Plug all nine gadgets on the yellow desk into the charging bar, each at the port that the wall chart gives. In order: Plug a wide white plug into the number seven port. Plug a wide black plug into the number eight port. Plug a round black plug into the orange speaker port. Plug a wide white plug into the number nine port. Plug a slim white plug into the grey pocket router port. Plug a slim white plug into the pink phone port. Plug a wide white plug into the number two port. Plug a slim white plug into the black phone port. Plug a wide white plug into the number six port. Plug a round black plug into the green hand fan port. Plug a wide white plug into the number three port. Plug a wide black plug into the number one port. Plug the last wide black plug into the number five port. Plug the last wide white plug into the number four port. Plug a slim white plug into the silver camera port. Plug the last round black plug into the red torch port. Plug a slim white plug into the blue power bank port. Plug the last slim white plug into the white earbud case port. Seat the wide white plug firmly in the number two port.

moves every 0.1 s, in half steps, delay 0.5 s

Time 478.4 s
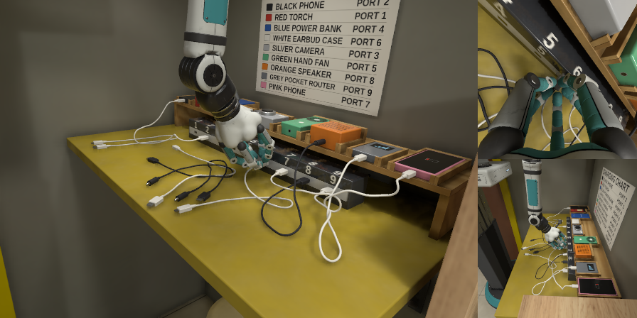C520 R515564432548578539556506418018t500483646i516495646m510514646r490514646l483494646e482414406

R473462473511488509500t500497500i503499500
R480472482507488505500
R487490492504484502500
R490500499500476500500
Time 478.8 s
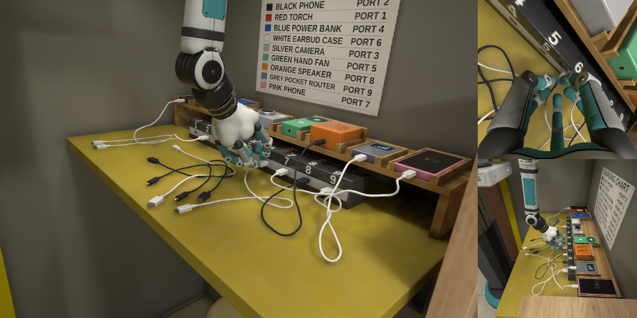C520 R511561429543578546560513421027t500479646i520493646m512517646r488517646l479494646e482411400

R488500497500468500500
R483500494500464500500
R483498492500462500500
R483498494500462500500
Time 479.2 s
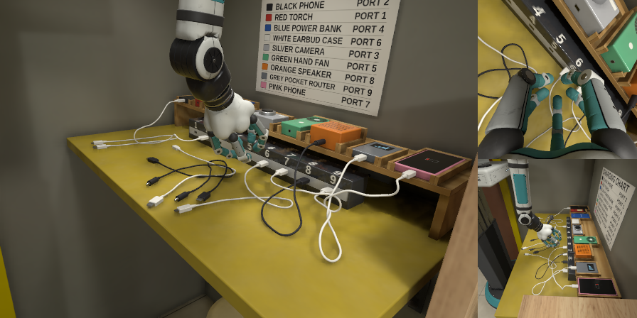C520 R506556425535577554567520428033t500476646i523492646m514520646r486520646l477493646e482406391

R483500494500464500500
R482500496500464502500
R484500496500462502500
R482500496500462500500
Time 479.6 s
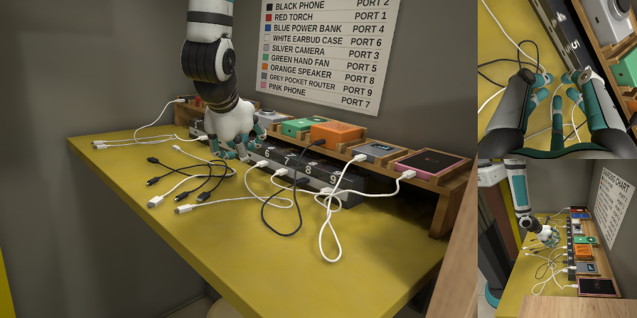C520 R503556425520577561584519449033t500476646i523492646m514520646r486520646l477493646e483407386

R482500496500462500500
R482498496500462500500
R482498496500464500500
R482498496500464500500
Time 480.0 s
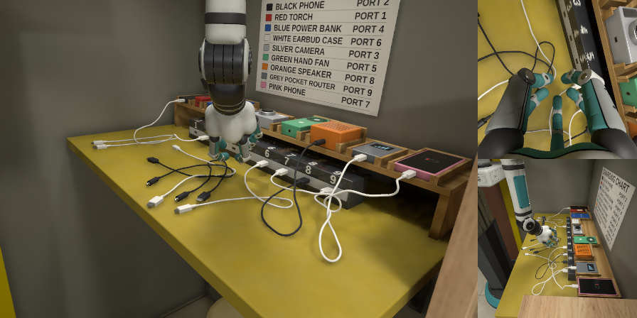C520 R499557424502577564594520474033t500476646i523492646m514520646r486520646l477493646e483408384

R484500498500462500500
R482498498500462502500
R482498498500464502500
R482498498500464500500
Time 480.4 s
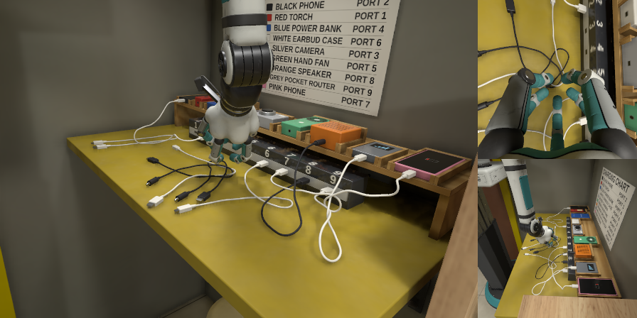C520 R495557423484577562598519502033t500476646i523492646m514520646r486520646l477493646e483409384

R482500496500462500500
R482498496500462500500
R482498498500464500500
R482498498500464500500
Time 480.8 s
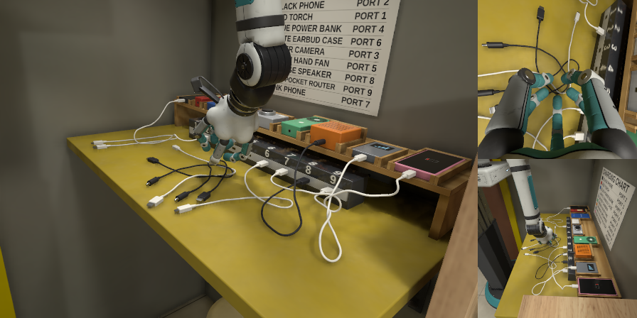C520 R491557422466576555594520529033t500476646i523492646m514520646r486520646l477493646e484411387

R482498498500462500500
R482498498498462500500
R482498500500464500500
R480500498500464500500
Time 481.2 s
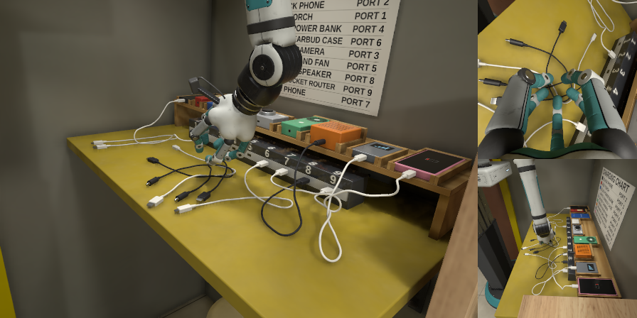C520 R487557421452576543582520554033t500476646i523492646m514520646r486520646l477493646e484412391

R480500498500462500500
R482498498500462500500
R482498498500464500500
R480498498500464500500
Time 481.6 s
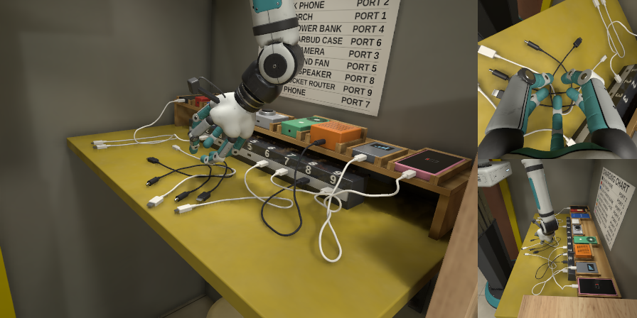C520 R484557420442577528563520575033t500476646i523492646m514520646r486520646l477493646e484413397

R480498498500462500500
R480498498498462500500
R480498498498464500500
R482498500500464500500
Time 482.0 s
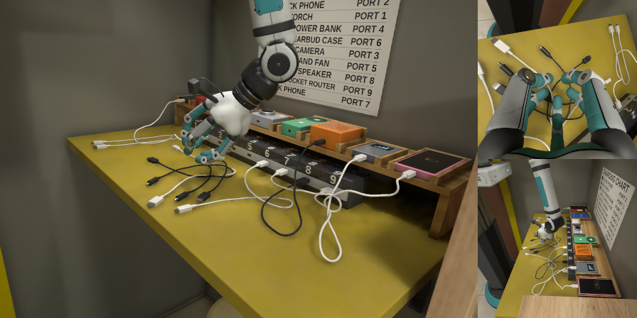C520 R480557419437577511539520590033t500476646i523492646m514520646r486520646l477493646e482414404

R482500498500462500500
R480500498500462500500
R478498498500464500500
R480500498500464500500
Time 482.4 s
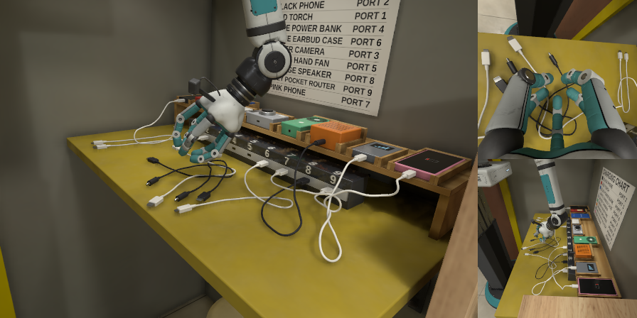C520 R475557418436577492512520597033t500476646i523492646m514520646r486520646l477493646e480414412

R480504496500462500500
R480506496500462500500
R480508498500464498500
R480510498500464498500
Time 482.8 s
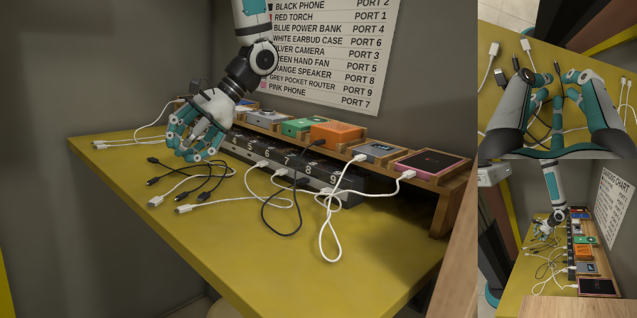C520 R472557418441576475484520597033t500476646i523492646m514520646r486520646l477493646e477413420

R478510496500462500500
R480510496500462500500
R480510496500464500500
R480510496500464500500
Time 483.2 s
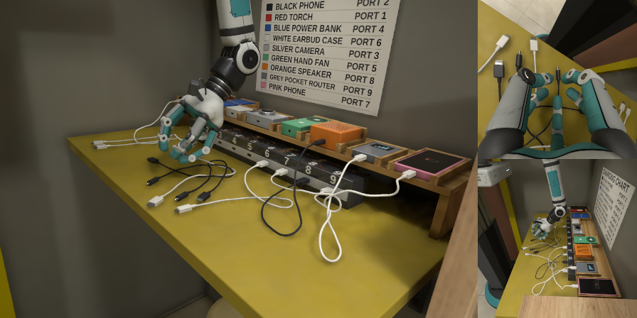C520 R468558417451577459457520588033t500476646i523492646m514520646r486520646l477493646e473413428

R480510496500466500500
R484508496500474500500
R490504497500482500500
R496502498
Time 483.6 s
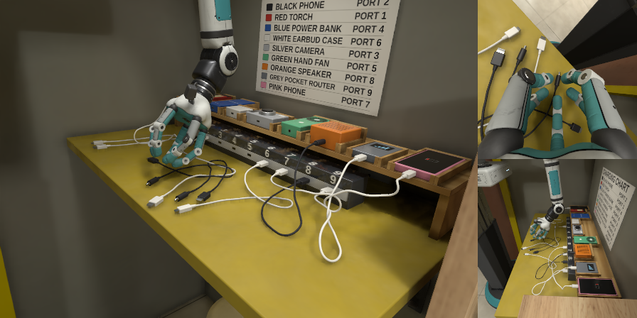C520 R464561416464577447434520573033t500476646i523492646m514520646r486520646l477493646e468414436

hold
hold
hold
R497504494
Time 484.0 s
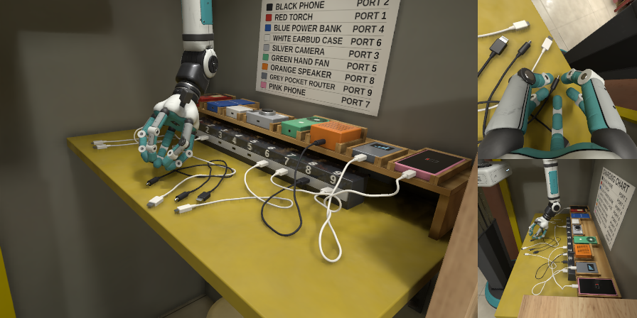C520 R461563416476576440420520557033t500476646i523492646m514520646r486520646l477493646e464414442

R493512491500502498500
R493522489
R493526489500502500500
R497520492
R500512498t500501500i499501500l501500500
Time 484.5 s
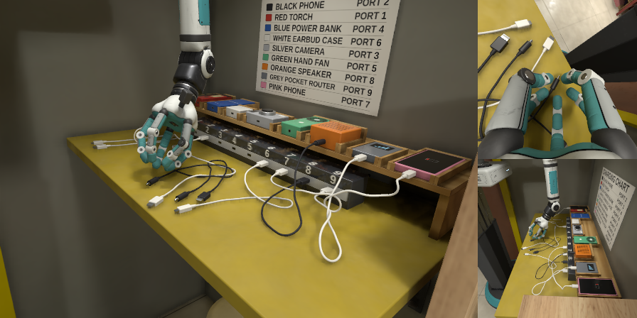C520 R461563415476576440420520557033t500476646i523492646m514520646r486520646l477493646e463415442

R502512504t500505500i496502500m497497500r502497500l504501500
R503514510t500508500i492503500m495494500r504494500l508502500
R503514508t500505500i496501500m494492500r504493501l502502501
R502510502t500505500i495501500m498496500r499498502l501503501
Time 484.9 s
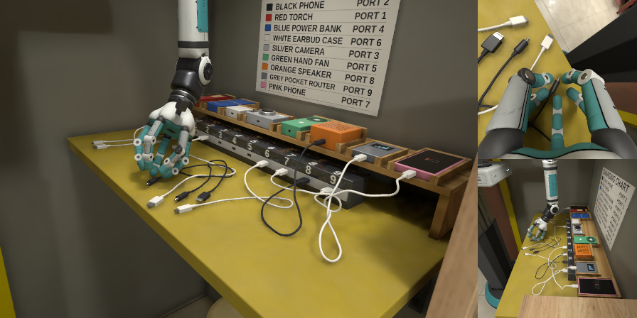C520 R459568414476576440421520558033t500476646i523492646m514520646r486520646l477493646e464420442

Rt500503500i496501500m498496500r498498502l500503502
R498506496t500502499i496501499m498497499r497499501l498503501
R498506496t500506497i491503496m494493496r500495498l503505498
Ri493502496m495494496r499496499l502504499
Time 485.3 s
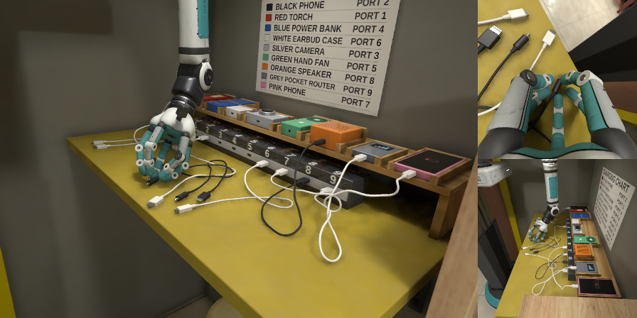C520 R460571415476576440421520558022t500481647i518494647m512517647r492515644l485492645e464422443

R500504498t500503499i497501499m497497498r497499501l499503501
Rt500504499i496501498m496496497r499497500l501504500
Rr499497499
Rt500504498r499496499l501504499
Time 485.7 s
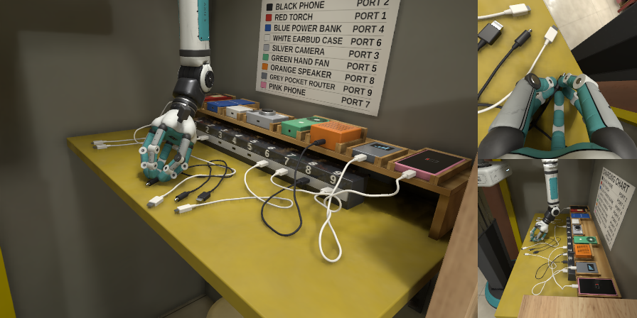C520 R460571416476577440421520558013t500484646i514495646m509512646r496511644l490493644e464423443

Rt500504498i496502498m495495497l502504499
hold
hold
Ri495502498
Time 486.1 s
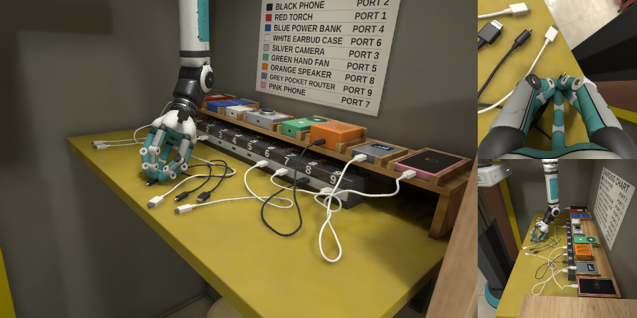C520 R460572416476576440421520558009t500487646i511496645m509510645r496510644l491494644e464423443

hold
hold
Rr500496499
Rt500504498
hold
R498504496
Ri495502497
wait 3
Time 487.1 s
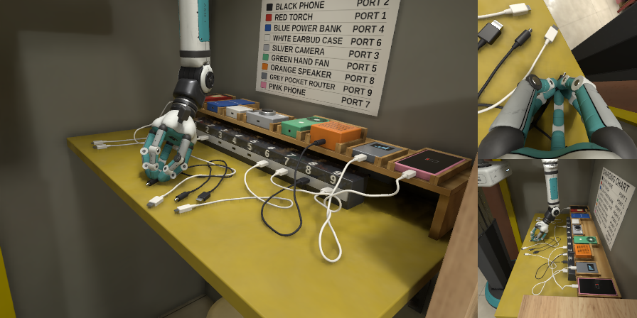C520 R460572416476576440421520558009t500487646i511496645m508509646r496510644l491494644e464423443

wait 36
R498500496
R498496496
R498490498
R500484498t500505497i495502497m495495496r501494497l505504497
R500480498m495494496r502494497
R498480496
R498480496
R498482496
